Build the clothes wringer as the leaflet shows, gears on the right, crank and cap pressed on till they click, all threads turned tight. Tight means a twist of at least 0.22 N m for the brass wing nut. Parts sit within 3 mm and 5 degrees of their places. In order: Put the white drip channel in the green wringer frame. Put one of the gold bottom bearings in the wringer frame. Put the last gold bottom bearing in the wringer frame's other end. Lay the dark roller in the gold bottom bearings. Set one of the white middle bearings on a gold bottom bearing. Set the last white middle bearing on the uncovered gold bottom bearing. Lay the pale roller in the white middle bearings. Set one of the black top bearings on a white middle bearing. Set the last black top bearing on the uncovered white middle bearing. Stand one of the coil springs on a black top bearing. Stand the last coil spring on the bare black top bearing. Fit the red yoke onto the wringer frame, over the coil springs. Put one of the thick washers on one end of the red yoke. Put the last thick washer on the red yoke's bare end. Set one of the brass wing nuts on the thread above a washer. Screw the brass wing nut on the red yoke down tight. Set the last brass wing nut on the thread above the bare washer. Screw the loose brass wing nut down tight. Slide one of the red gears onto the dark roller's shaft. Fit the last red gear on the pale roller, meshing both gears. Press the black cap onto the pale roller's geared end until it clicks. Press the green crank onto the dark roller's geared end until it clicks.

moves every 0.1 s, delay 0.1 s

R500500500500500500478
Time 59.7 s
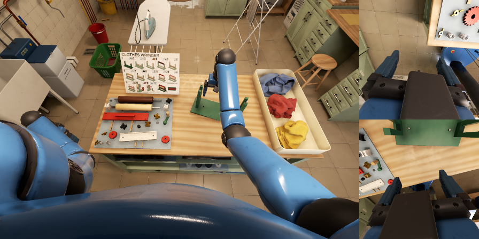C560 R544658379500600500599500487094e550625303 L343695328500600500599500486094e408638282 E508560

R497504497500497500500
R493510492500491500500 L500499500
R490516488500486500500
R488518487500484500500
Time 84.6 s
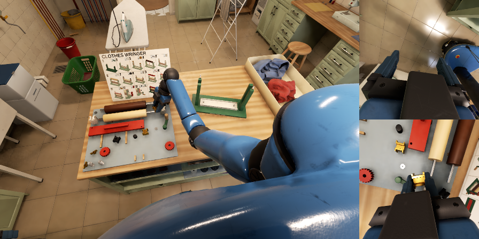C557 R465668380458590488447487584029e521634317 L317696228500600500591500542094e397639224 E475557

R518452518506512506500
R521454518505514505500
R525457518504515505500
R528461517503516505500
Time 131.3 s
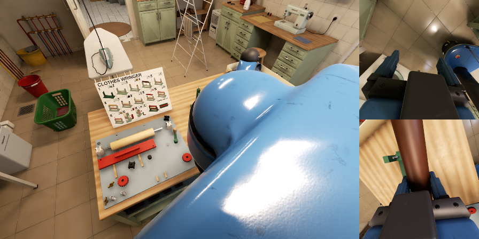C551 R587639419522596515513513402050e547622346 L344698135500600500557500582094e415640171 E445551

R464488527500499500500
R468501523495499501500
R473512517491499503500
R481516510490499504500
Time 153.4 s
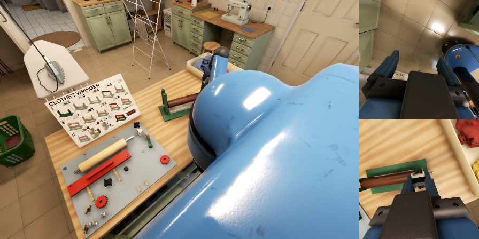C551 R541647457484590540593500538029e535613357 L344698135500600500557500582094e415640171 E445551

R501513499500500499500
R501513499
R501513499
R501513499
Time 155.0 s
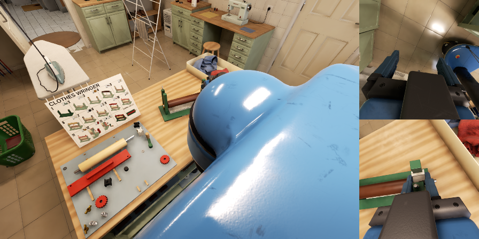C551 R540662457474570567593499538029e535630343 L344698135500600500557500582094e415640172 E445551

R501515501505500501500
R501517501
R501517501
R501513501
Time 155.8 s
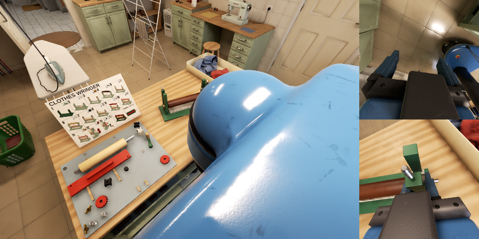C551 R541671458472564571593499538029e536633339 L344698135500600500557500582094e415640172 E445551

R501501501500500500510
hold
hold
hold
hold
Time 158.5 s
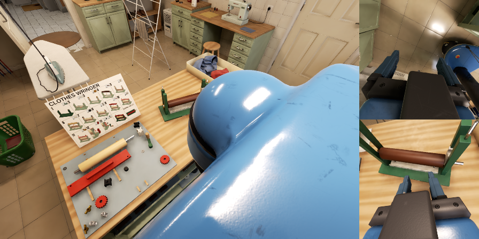C551 R531662424447564556572498570044e534645320 L344698135500600500557500582094e415640172 E445551

R466505476500482500500
R463505478500481501500
R462505478499481501500
R462505478499482500500
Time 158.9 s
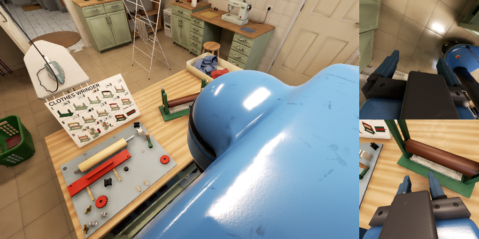C551 R515664413434564539550499587044e531647317 L344698135500600500557500582094e415640171 E445551

R463504479500482500500
R463505480500482501500
R463505479499482501500
R463505479499482500500
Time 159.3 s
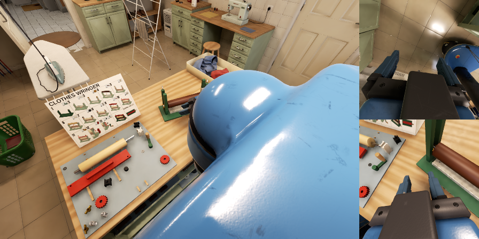C551 R498667404426564519524499597044e527648317 L344698135500600500557500582094e415640172 E445551

R462505480500483500500
R460504482500483500500
R458504483500482500500
R456504485500482501500
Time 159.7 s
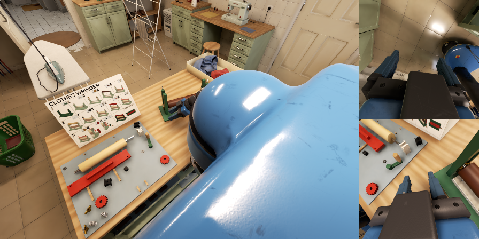C551 R481669395424565498497499600044e522647318 L344698135500600500557500582094e415640172 E445551

R453505488499483501500
R451505490500483500500
R451504491500483500500
R453504492500484500500
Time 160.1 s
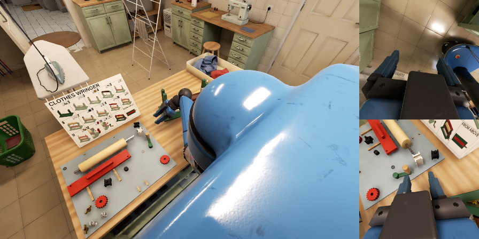C551 R459671390427564477470500595044e515645323 L344698135500600500557500582094e415640171 E445551

R460503494500487500500
R469502495500490500500
R483501497500494500500
hold
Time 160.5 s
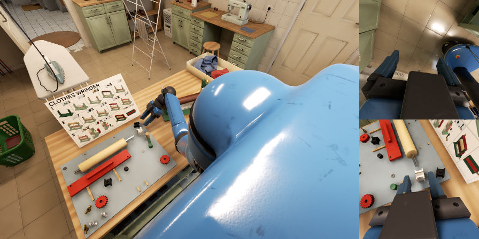C551 R443673387433564463452500588044e506639331 L345698135500600500557500582094e416640171 E445551

hold
hold
hold
hold
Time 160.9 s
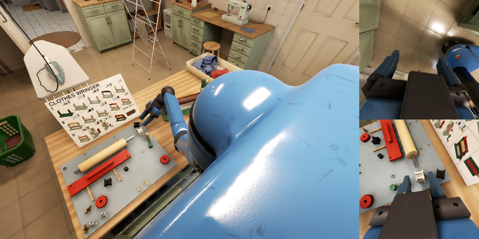C551 R443673387433564463452500588044e505639332 L344698135500600500557500582094e415640171 E445551

R493510496500502500496
R486520492500504500500
R484524490500505500500
R485523491500504500500
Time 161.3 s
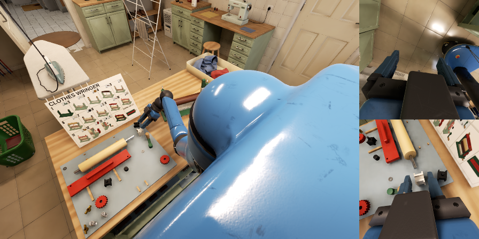C551 R439678384431564466455500589040e505640329 L344698135500600500557500582094e415640171 E445551

R490520494501503500500
R496517498
R500515500
R500513500
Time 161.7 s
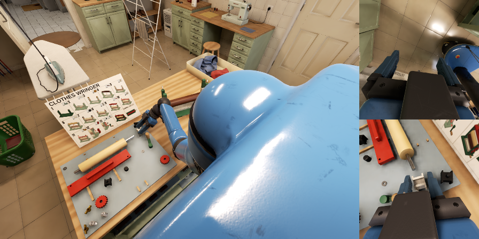C551 R435687382430564468458500591040e504642326 L344698135500600500557500582094e415640172 E445551

R500508500
hold
hold
R501500500500500500480
hold
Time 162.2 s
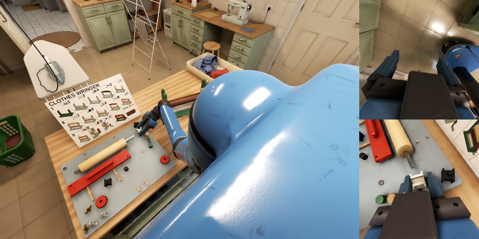C551 R435690382430564469458499591040e504642326 L344698135500600500557500582094e415640171 E445551

hold
hold
hold
hold
R500486501500501500500
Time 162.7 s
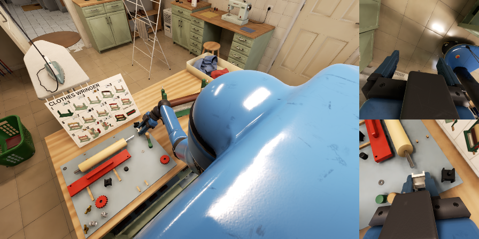C551 R435690382430564468458500591029e504642326 L344698135500600500557500582094e415640171 E445551

R502472503500503500500
R506466508500508500500
R510463514499514500500
R512461517499517500500
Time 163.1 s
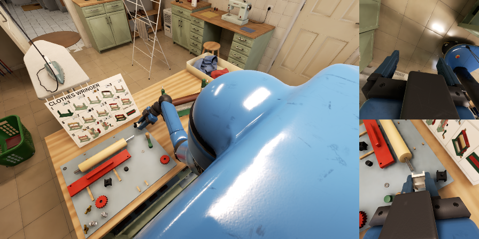C551 R437678385428565475468500595029e505643324 L344698135500600500557500582094e416640171 E445551

R512461519500517501500
R512461519500517501500
R513462519500518500500
R513462519500518500500
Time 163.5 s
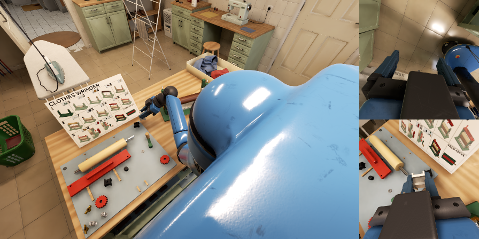C551 R443661393424564496494500600029e508645322 L344698135500600500557500582094e415640171 E445551

R513463519500517500500
R514467519500517500500
R514471519500518500500
R514474518500518501500
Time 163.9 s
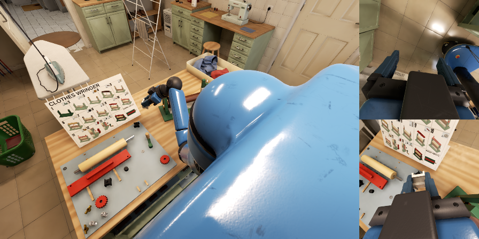C551 R449645402426565517522500598029e510644323 L344698135500600500557500582094e415640171 E445551

R514477518501517500500
R514481519501517500500
R515485519500518500500
R515489518500518500500
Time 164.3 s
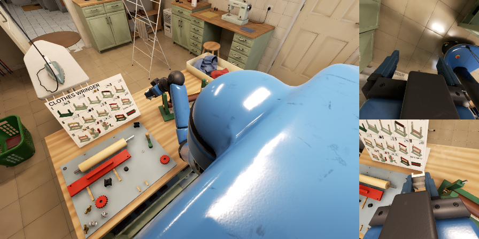C551 R455636411433564536547500588029e510643325 L344698135500600500557500582094e415640171 E445551

R515492518500518500500
R516496518500518500500
R516498518501518500500
R516500517500518500500
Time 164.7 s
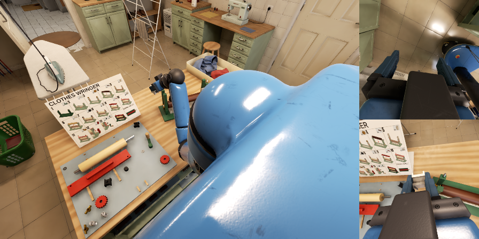C551 R462633419445564553570500572029e509643325 L344698135500600500557500582094e415640171 E445551

R516500517500517500500
R516500517500517500500
R516500516500518500500
R513499514500515499500
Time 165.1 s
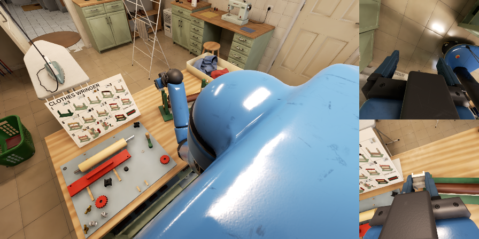C551 R469633427461564566586501550029e509643325 L344698135500600500557500582094e415640171 E445551

R510499510500511499500
R506500506501507500500
hold
R501499500500500500500
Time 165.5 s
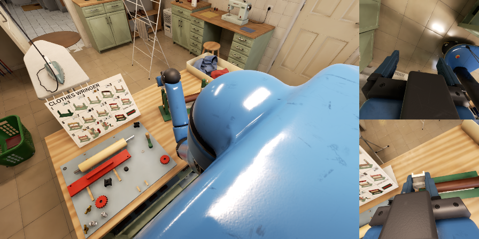C551 R473633431472564571593500537029e507642326 L344698135500600500557500582094e415640171 E445551

R500499499
R500502499
R500513499
R500522499
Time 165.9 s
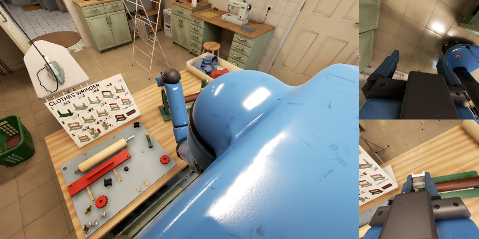C551 R473634430472564571593500537029e507642326 L344698135500600500557500582094e415640171 E445551

R500520499
R500514500
R501510500
R501507500
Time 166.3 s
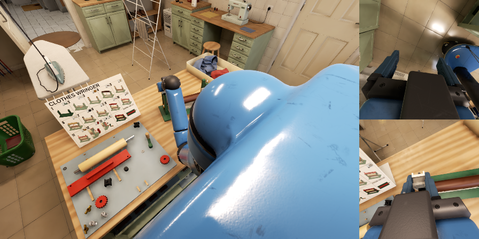C551 R473642430472564571593500537029e508645322 L344698135500600500557500582094e415640171 E445551

R500505499
hold
hold
hold
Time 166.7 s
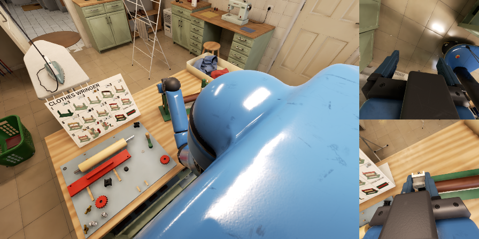C551 R473644430471564572593500537029e509645321 L344698135500600500557500582094e415640171 E445551

R501507498499500500500
R501516498
R501520498
R501519498
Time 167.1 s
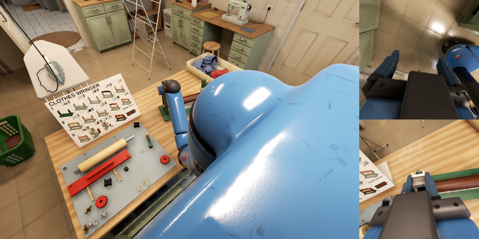C551 R473649430471564572593500537029e509646320 L344698135500600500557500582094e415640171 E445551

R501519498
R501519498499500501500
R501519498
R501519498
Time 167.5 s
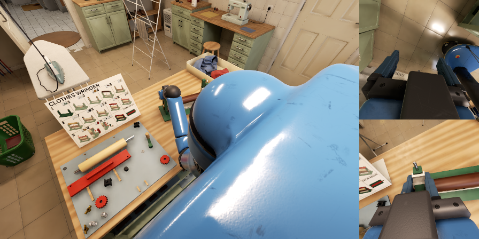C551 R473657431471564571593501538029e510647317 L344698135500600500557500582094e415640171 E445551

R500519498
R500519497
R501518497
R501517498
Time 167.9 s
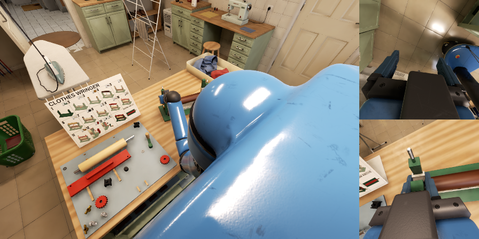C551 R473665431471564571593501538029e511648315 L344698135500600500557500582094e415640171 E445551

R501513498
R501509497
hold
R500502497
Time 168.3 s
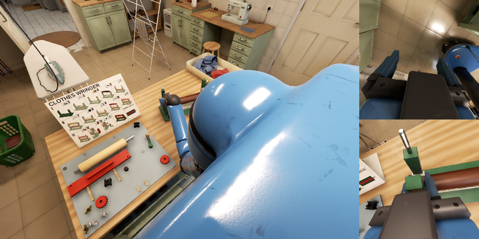C551 R473670431471564571593501537029e511649313 L344698135500600500557500582094e415640171 E445551

hold
hold
R501501498499500501510
hold
hold
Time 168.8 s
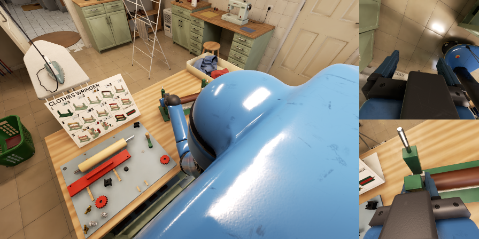C551 R473671431470564571593501538029e511649313 L344698135500600500557500582094e415640171 E445551

hold
hold
R500499499
hold
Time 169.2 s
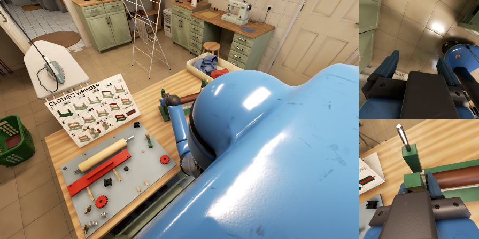C551 R473671430470564571593502537039e511649313 L344698135500600500557500582094e415640172 E445551

hold
hold
hold
R504490489500500500519
R509480479
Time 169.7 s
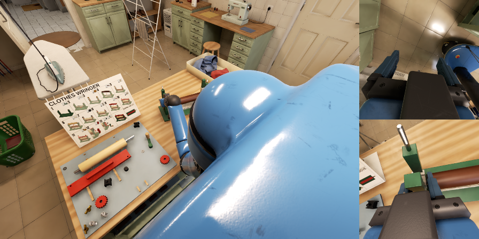C551 R473670429470564570593502537039e511649313 L344698135500600500557500582094e415640171 E445551

R511476474
R508477472499501500500
R495485471497505500500
R480493470495509501500
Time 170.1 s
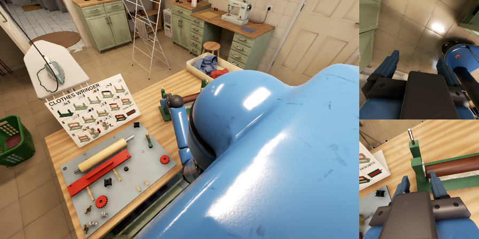C551 R476661418472565570593502536057e513651306 L344698135500600500557500582094e415640172 E445551

R469500469493511502500
R463504469492513502500
R461506469492513502500
R461506469492513502500
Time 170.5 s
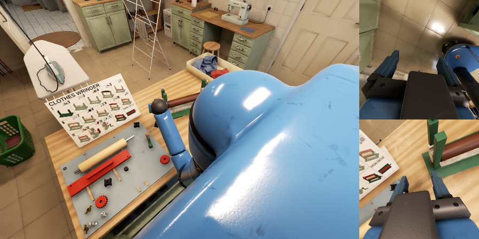C551 R462661404482572567598507518058e510652301 L344698135500600500557500582094e415640171 E445551

R461506469491513502500
R461506469491513502500
R461506469492513502500
R461507468492514502500
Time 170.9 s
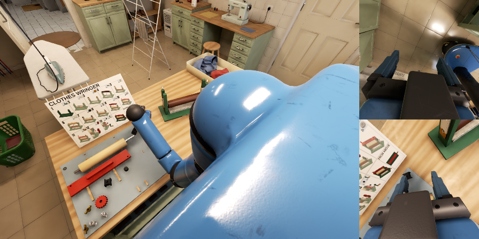C551 R445664389493580560599511496058e501650302 L344698135500600500557500582094e415640171 E445551

R461506468491514502500
R461505468491513502500
R461506468491513502500
R461506468492513503500
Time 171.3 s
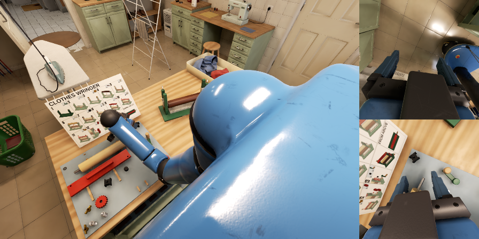C551 R427667375503587550596512474058e489646304 L344698135500600500557500582094e415640172 E445551

R461506468492513503500
R460506468491513502500
R460505468491513502500
R460505468492513503500
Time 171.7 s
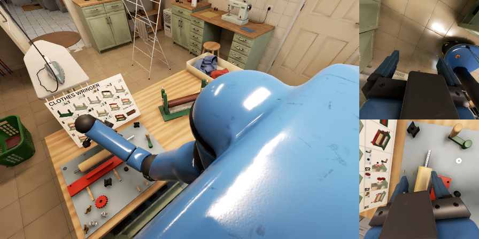C551 R410670360510592537588510453058e475639305 L344698135500600500557500582094e415640172 E445551

R460505467491513503500
R460505467491513502500
R460505468492513502500
R461504469492513503500
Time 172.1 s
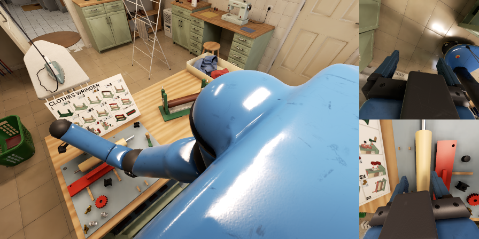C551 R392672346514596523576505435058e460628305 L344698135500600500557500582094e415640171 E445551

R466503473493511503500
R473503479494508502500
R485502489496505502500
hold
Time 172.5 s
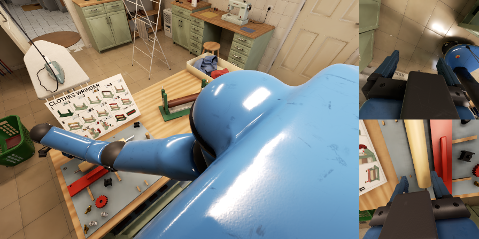C551 R378674335514598511565500424058e447614305 L345698135500600500557500582094e416641172 E445551

hold
hold
hold
hold
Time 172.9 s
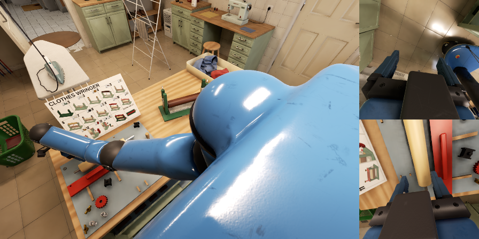C551 R378674334513599511564500423058e447613305 L344698135500600500557500582094e415640171 E445551

hold
R499499501
hold
hold
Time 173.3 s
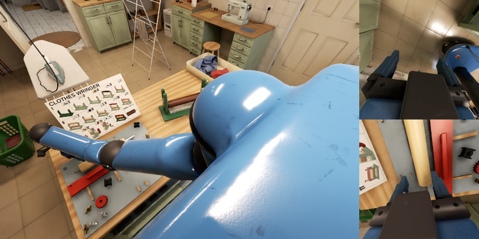C551 R378674335513599511564500423058e447613305 L344698135500600500557500582094e415640171 E445551

hold
R512511507
R524522514501499500500
R531529519
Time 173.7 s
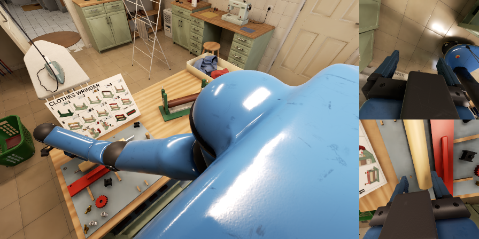C551 R381677337513599511564500423058e448615306 L345698135500600500557500582094e416640172 E445551

R531529520500499500500
R525527516
R516523510500499500500
R508520504
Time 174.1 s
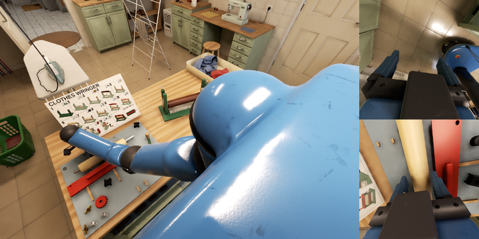C551 R393689344513599511565500424058e458626307 L344698135500600500557500582094e415640171 E445551

R503517501
R501510500
hold
hold
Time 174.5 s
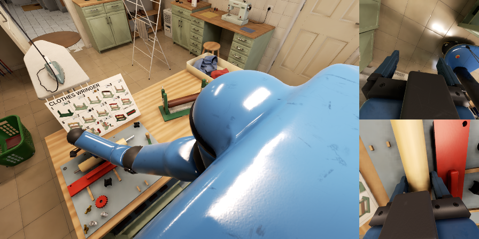C551 R394695345513598512566500425058e460627308 L345698135500600500557500582094e416640172 E445551

hold
hold
R500500500500500500483
hold
R500499500
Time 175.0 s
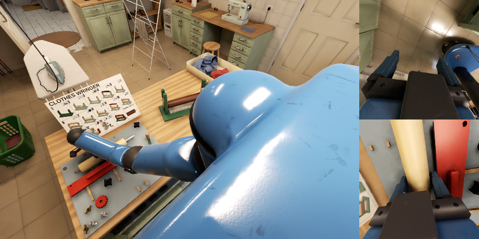C551 R394695345513598512566500425058e460627308 L344698135500600500557500582094e415640172 E445551

hold
hold
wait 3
R501486500
R502472500501500501500
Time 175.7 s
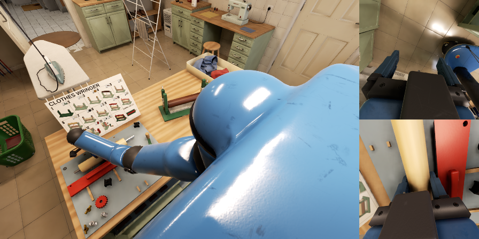C551 R394695345513599512566500425050e460627308 L345698135500600500557500582094e416640171 E445551

R508465500503500504500
R517463499505501507500
R525462500506502509500
R530461500508501511500
